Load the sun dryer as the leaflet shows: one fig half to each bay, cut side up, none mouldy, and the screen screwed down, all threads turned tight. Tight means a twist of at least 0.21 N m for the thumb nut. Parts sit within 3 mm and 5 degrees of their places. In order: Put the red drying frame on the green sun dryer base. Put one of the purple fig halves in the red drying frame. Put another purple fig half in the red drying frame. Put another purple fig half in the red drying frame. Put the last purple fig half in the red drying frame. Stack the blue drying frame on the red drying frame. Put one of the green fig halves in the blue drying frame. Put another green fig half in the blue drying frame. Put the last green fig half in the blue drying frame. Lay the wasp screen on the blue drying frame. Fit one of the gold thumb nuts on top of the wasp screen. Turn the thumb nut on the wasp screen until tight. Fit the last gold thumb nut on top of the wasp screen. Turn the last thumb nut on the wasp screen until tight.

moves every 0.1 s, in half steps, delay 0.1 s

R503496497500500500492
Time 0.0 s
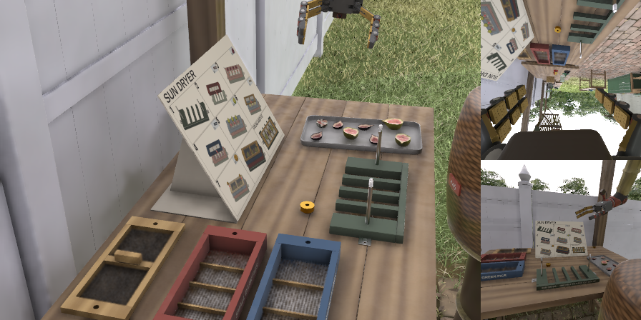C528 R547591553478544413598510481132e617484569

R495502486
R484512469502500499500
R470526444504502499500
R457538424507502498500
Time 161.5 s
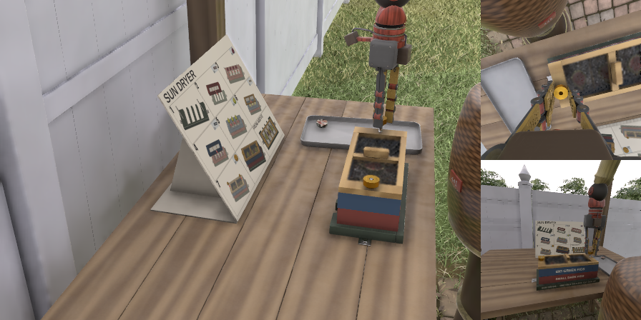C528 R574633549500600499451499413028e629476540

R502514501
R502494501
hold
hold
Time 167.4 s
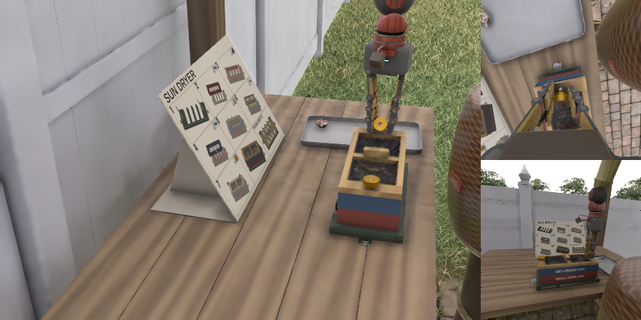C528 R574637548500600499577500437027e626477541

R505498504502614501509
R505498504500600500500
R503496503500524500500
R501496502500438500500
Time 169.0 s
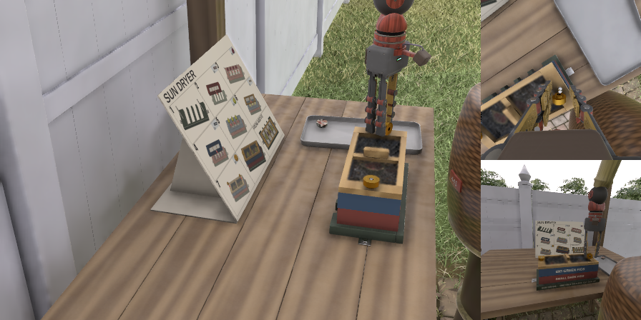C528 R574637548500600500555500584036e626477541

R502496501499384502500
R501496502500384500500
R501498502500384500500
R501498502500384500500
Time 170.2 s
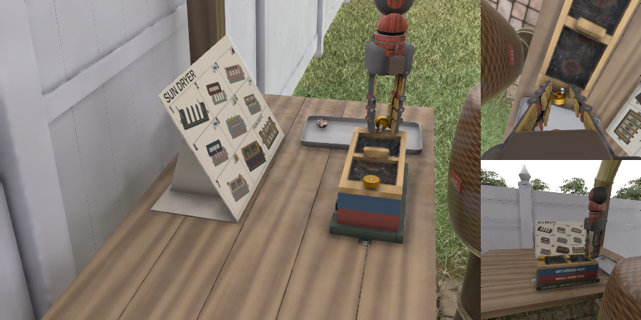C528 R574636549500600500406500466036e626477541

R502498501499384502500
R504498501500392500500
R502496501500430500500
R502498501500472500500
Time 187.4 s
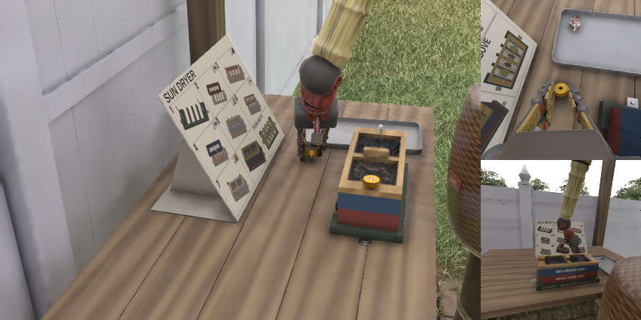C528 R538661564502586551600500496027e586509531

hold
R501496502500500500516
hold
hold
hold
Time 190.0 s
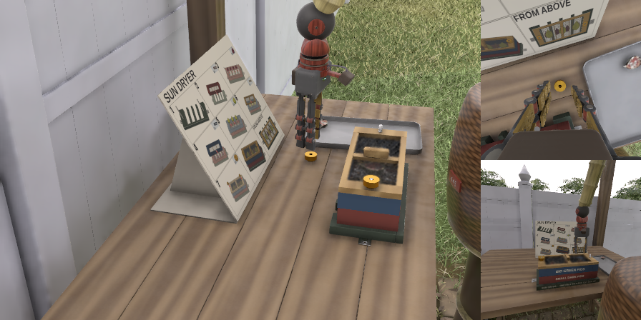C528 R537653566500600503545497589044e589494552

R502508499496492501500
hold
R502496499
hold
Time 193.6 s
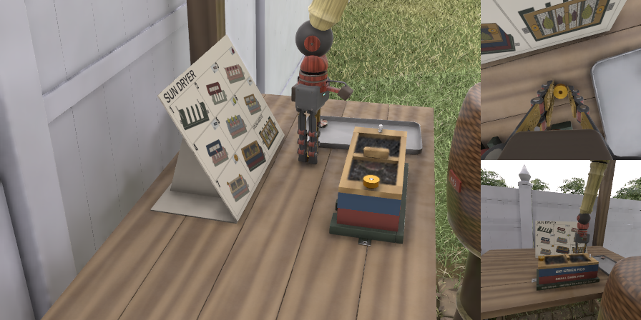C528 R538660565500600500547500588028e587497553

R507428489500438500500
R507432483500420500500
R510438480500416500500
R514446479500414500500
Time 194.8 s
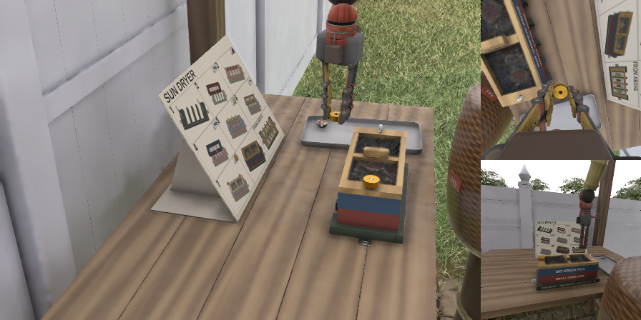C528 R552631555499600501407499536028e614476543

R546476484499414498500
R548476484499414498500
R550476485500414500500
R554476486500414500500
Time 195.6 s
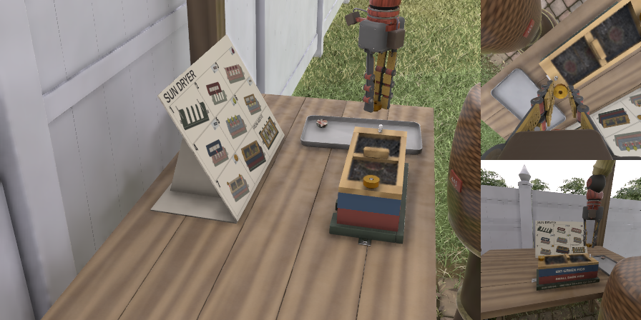C528 R573623548500600501434500425028e635469539

R527518493498468499500
R513516499
hold
R502498501500500500500
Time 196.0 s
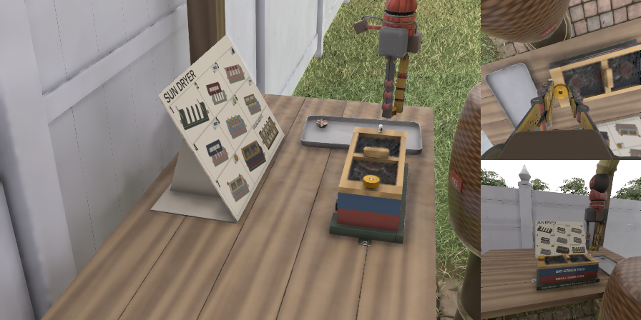C528 R577626546500600500451500413028e634470539

hold
R502498501
R494508507
R486520513
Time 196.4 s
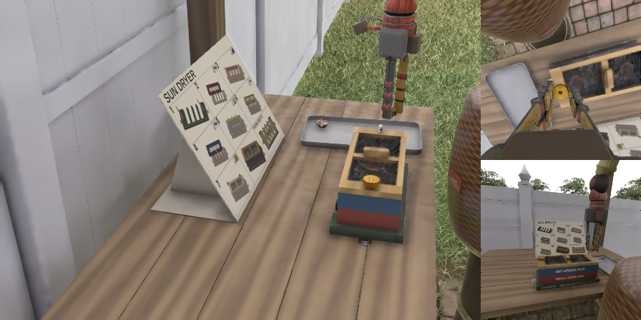C528 R577626546500600500451500413028e633470539

R484526514
R489520511
R496510505
hold
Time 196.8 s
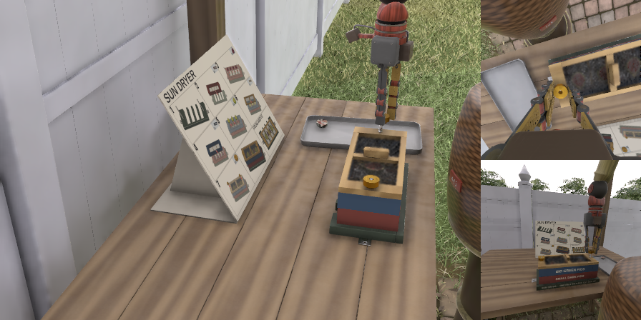C528 R574632548501600500451500413028e627473540

hold
hold
hold
R499502502
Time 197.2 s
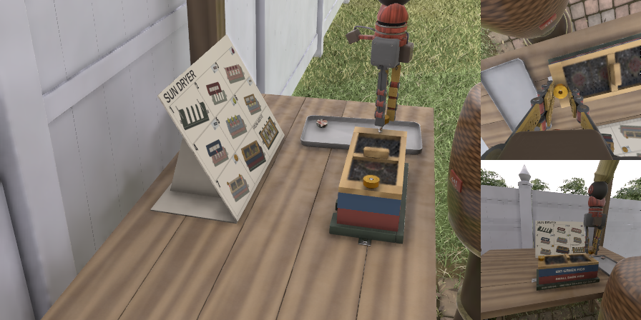C528 R574632548500600500451500413028e627473540

R499506502
R500508500
R502506501
R502506501
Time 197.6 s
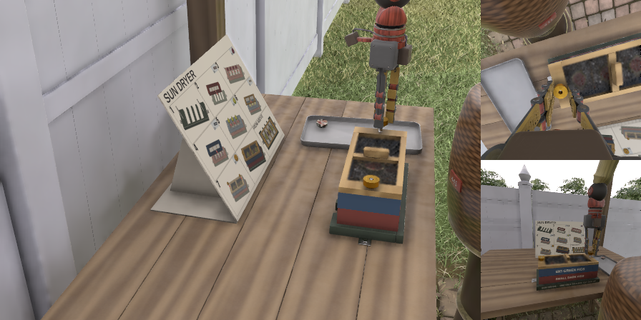C528 R574633548500600500451500413028e624473541

R502508501
R502508501
R502506501
R502502501
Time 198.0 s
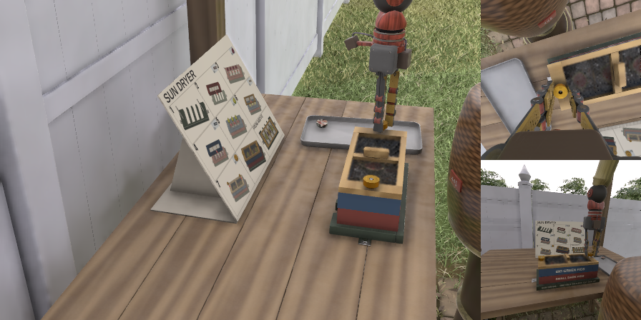C528 R574635548500600501451501413028e623474541

R502496501
hold
hold
hold
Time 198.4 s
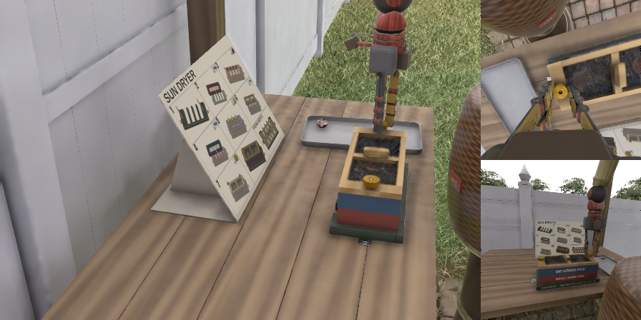C528 R574635548500600501451501413028e623474541

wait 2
R502498501499544502500
R502498501499590502500
R502500501500612500500
R502500501500612500500
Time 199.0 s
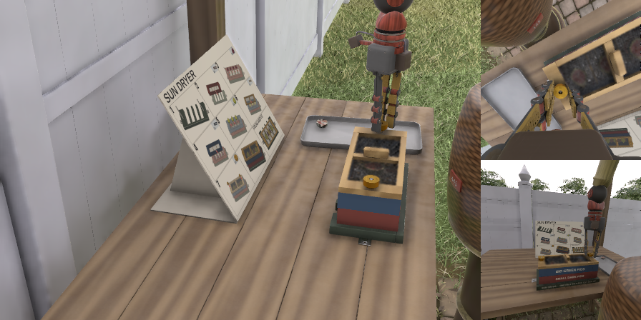C528 R574635548500600501420500439028e623474541

R502500501500614500500
R502498499500614500500
R502498499500614500500
R502498499500612500500
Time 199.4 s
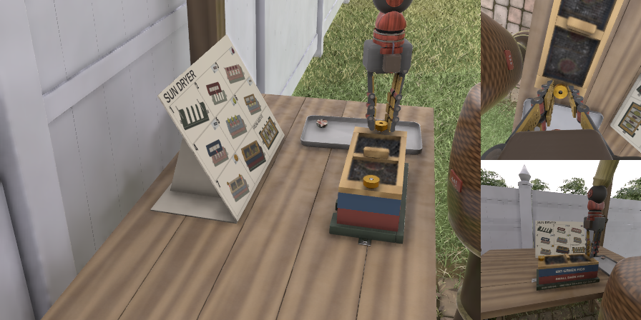C528 R574635548500600501401500516028e623474541

R502498499500614500500
R502500499500614500500
R502500499500614500500
R502500499500612500500
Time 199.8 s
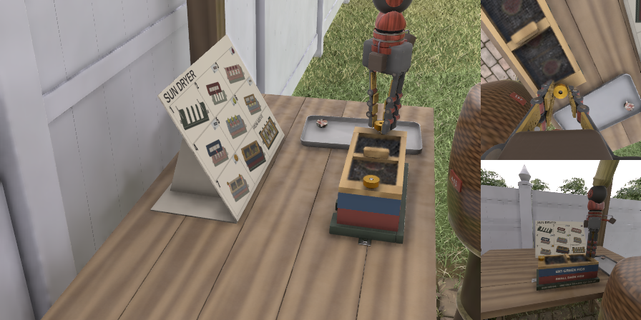C528 R574635549500600500443500582028e623475541

R502500499502614501500
R502500499502614501500
R501498498499614502500
R501498498499612502500
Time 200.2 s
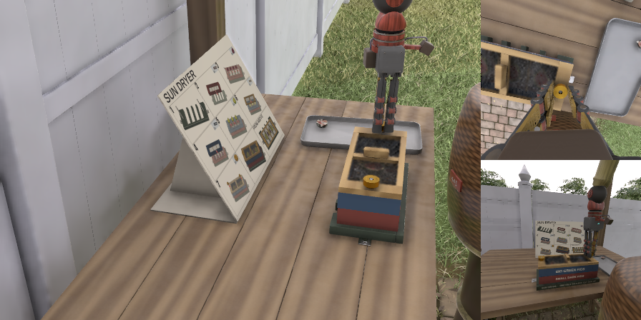C528 R574636549500600501521499598028e623475541

R501498498499612502500
R501498498500614500500
R501498498500614500500
R501498498499614502500
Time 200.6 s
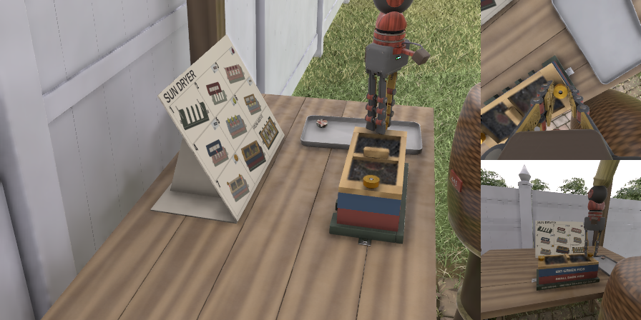C528 R574636549501600500585499552028e623475541

R501498498501614502500
R501498498502614501500
R500498500500612500500
R500498500499614502500
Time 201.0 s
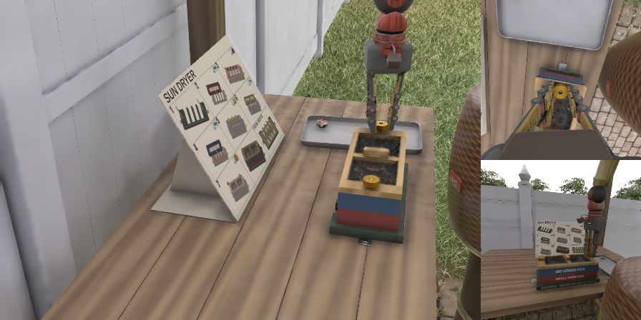C528 R574636548500600501597500474028e623475541

R500498500499614502500
R500498500499614502510
R500498500500612500508
R500498500500598500500
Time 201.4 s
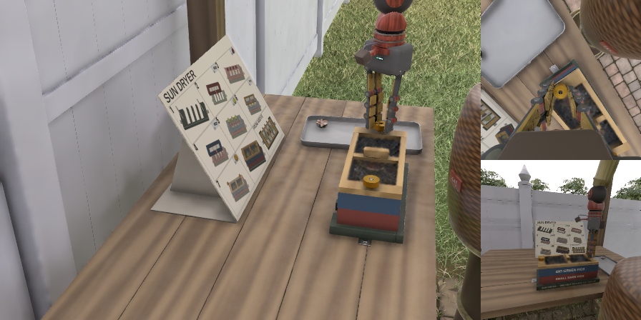C528 R574636548500600500548500412027e623475541

R502498501500522500500
R502496501499440502500
R502496501499392502500
R502496501500384500500
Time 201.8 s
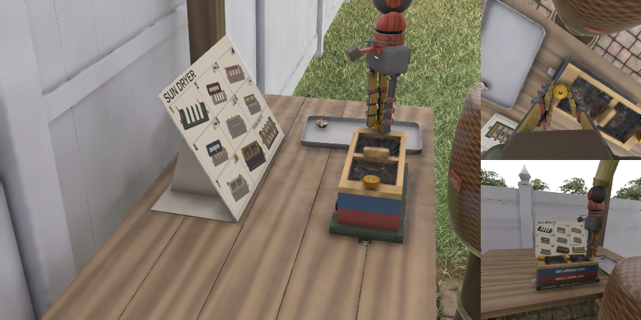C528 R574636548500600500548500412027e624475541

R500496500500384500500
R502498501500382500500
R504498501498382499500
R504498501498384499500
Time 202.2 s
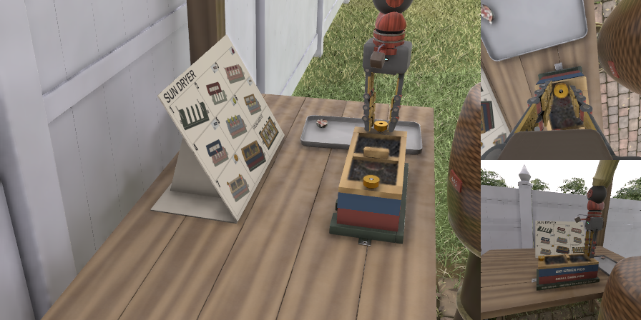C528 R574636548500600501597500478036e624475541

R501496502500384500500
R501498502500384500500
R502498501500384500500e491500502
R502498501498384499500
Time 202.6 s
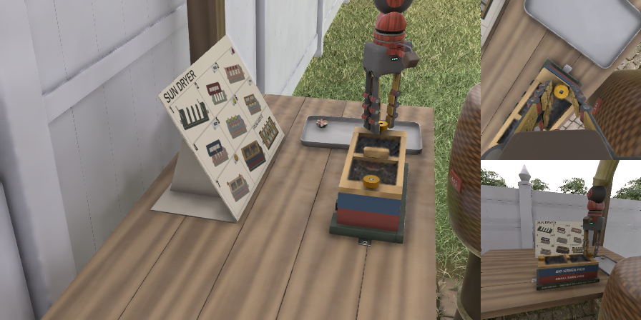C528 R574636548500600501582500557036e624475541

R502496501498384499500
R501498502500384500500
R502498501500384500500
R504498501500382500500
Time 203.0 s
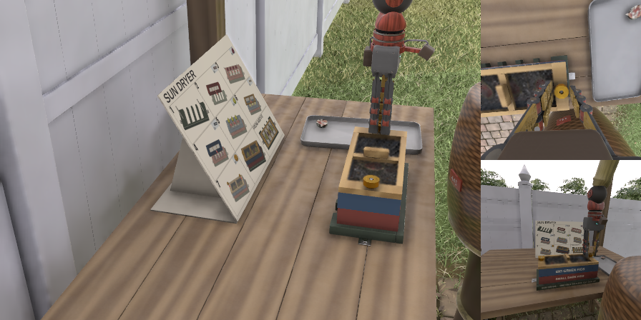C528 R574636548500600501514499599036e623475541

R502496501500382500500
R501496502500384500500
R502496501498384499500
R502498501498384499500
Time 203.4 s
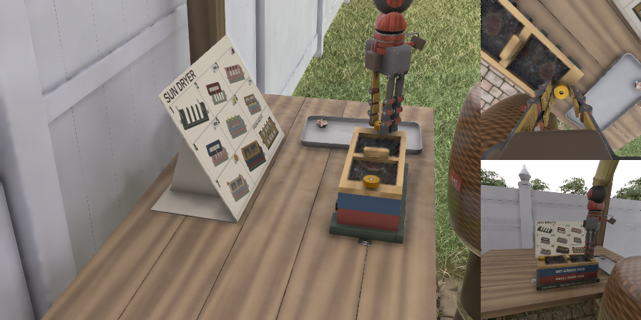C528 R574636548500600501436500577036e623475541

R502498501500384500500
R501498502500384500500
R502498501500384500500
R502498501500384500500
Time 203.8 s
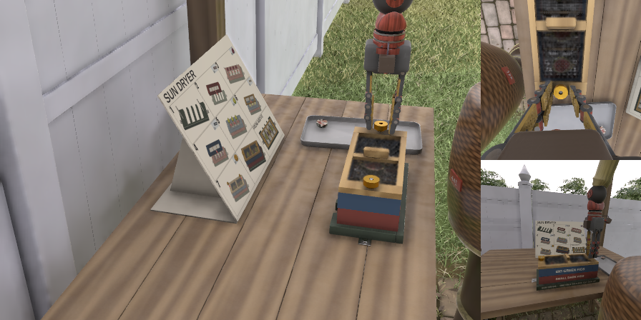C528 R574636548500600501400500504036e623475541

R504496501498384499500
R501496502498384499488
R501498502499384502500
R502498501499390502500
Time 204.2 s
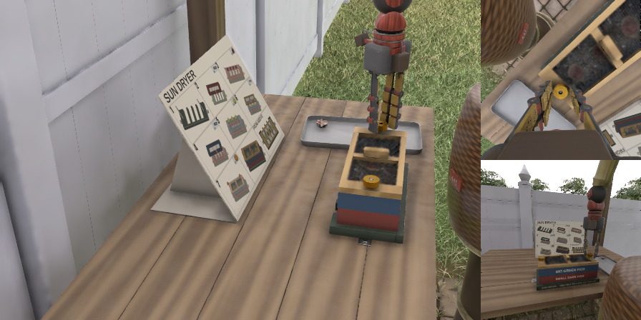C528 R574636548500600500430501429036e623475541

R504496501500430500500
R502496501500472500500
hold
hold
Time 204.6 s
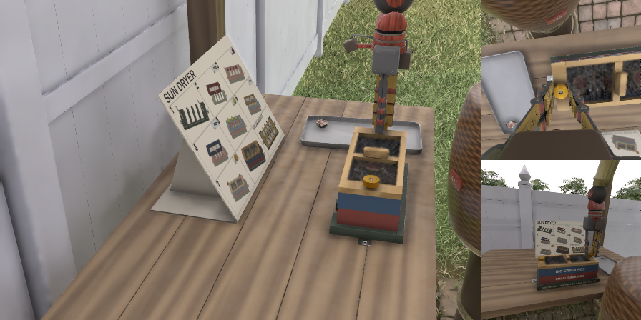C528 R574636548500600501465501406028e624475541

R500498500500500500494
hold
hold
R502498501500548500500
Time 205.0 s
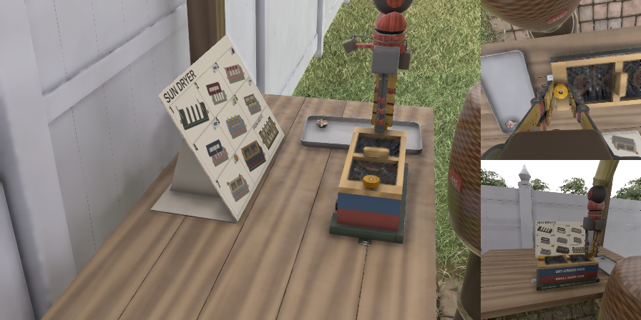C528 R574636548500600501465501406028e623475541

R502498499500594500500
R502498499499616502500
R502498499499616502500
R502498499500616500500
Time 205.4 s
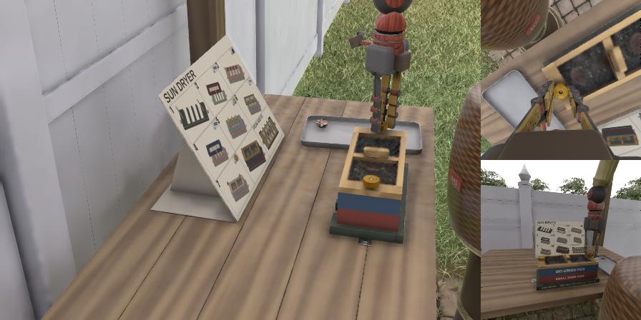C528 R574636549500600501417500445028e624475541

R502496499500616500500
R502496499500618500500
R502498499499618502500
R501498498499616502500
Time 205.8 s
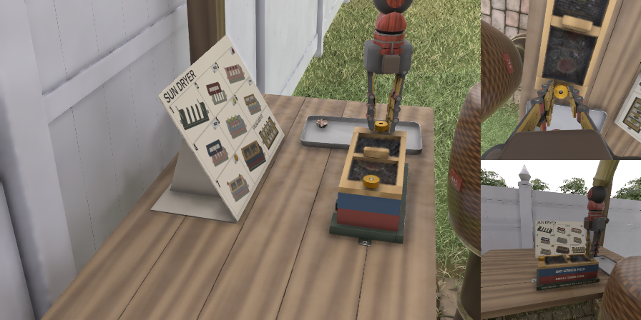C528 R574636548500600501403500524028e624475541

R501496498499616502500
R501496498500618500500
R500496500500618500500
R500496500499616502500
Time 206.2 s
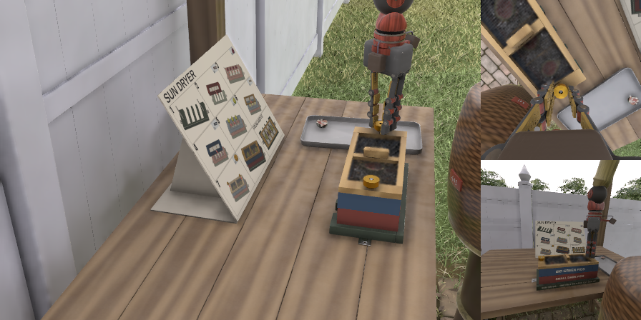C528 R574636548501600501452499588028e623475541

R500496500499616502500
R500496500499618502500
R500496500500618500500
R500496500502616501500
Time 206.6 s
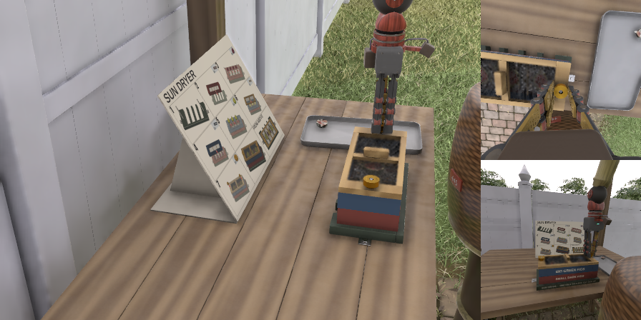C528 R574636548500600500533500594027e624475541

R500496500502616501500
R502496501501616502500
R502496501499616502500
R502496501499616502500
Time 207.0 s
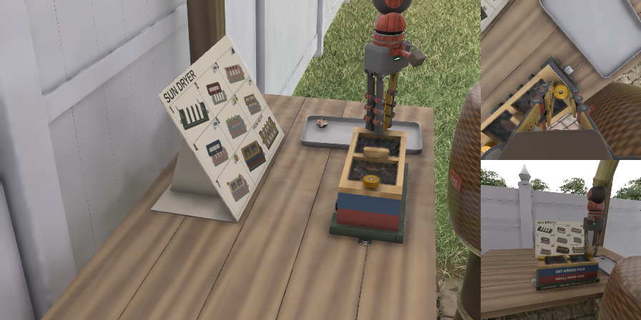C528 R574636548500600501592500539028e624475541

R502496501500618500500
R502496501502618501500
R502496501502616501500
R502496501500616500500
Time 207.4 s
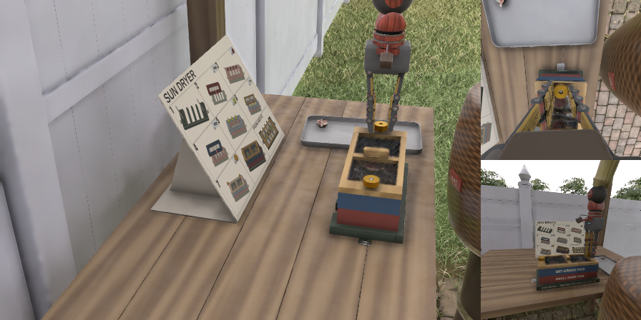C528 R574636548500600501591500458028e624475541

R502496501499616502510
R502496501502616501508
R502496501502602501500
R502496501500524500500
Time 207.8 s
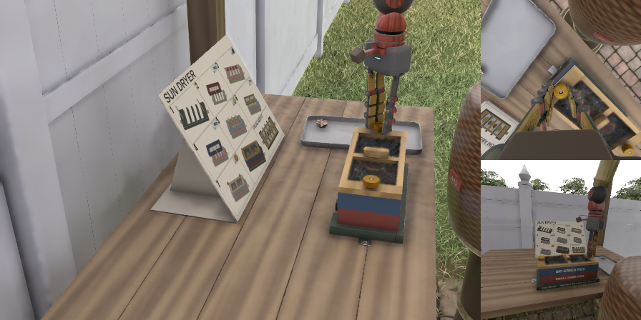C528 R574636548500600501531500405028e624476541

R502496501500440500500
R504498501500394500500
R502498501500384500500
R502498501498382499500
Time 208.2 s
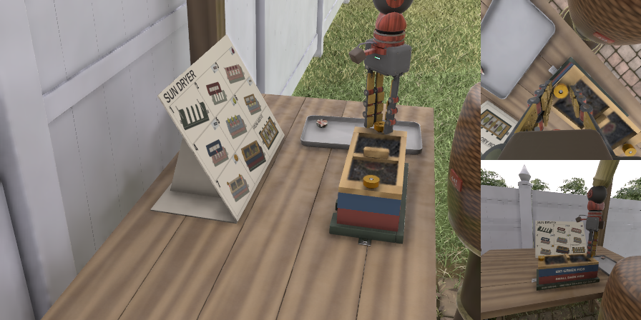C528 R574636548500600501566501425036e624475541

R502498501498382499500
R504498501500384500500
R504498501500384500500
R502496501500384500500
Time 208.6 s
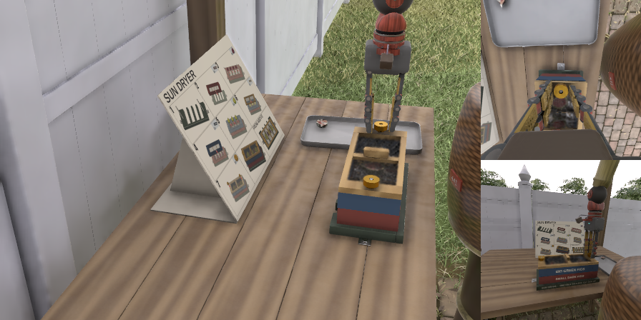C528 R574636548500600501600500498036e624475541

R501498502498384499500
R501498502498384499500
R502498501500384500500
R502496501500384500500
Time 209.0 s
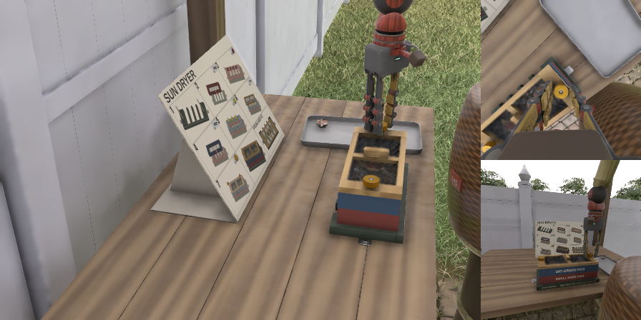C528 R574636548500600500569500573036e624476541

R502496501500384500500
R501498502500384500500
R502498501500382500500
R504498501500382500500
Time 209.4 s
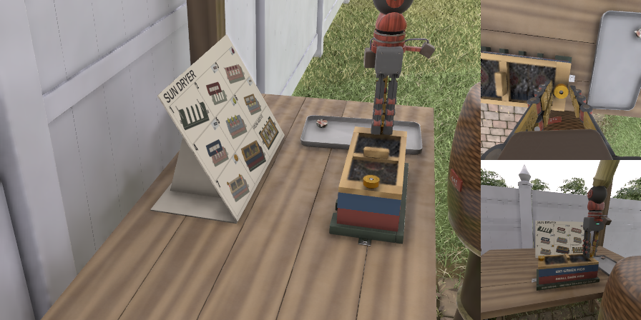C528 R574636548500600501492499600036e624476541

R504496501500384500500
R501498502500384500500
R501498502498384499500
R502498501498384499500
